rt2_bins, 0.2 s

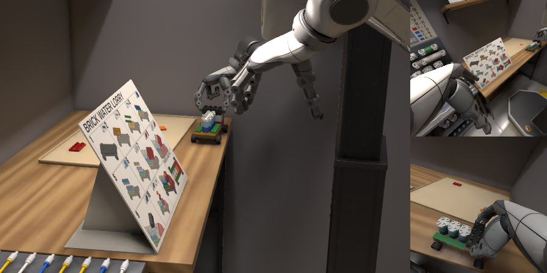R 368 -393 93, -1 36 -93, 100 5 0, 57, tips 12 13 134, 26 86 136, 7 87 135, -11 47 60. L 30 500 345, -7 -33 -94, -98 19 0, 104, tips 9 10 133, 25 -112 135, 6 -113 135, -11 -113 131. Base. Camera -87 1430 578, 24 -92 -30, -97 -26 2

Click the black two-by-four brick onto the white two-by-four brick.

0 129 128 122 127 129 128 151 128 128 127 128 128 128 128 128 128 128 128 128 128 128 128 128 128 128 0 128 128 128 128 128 128 128 128 128 128 128 128 128 128 128
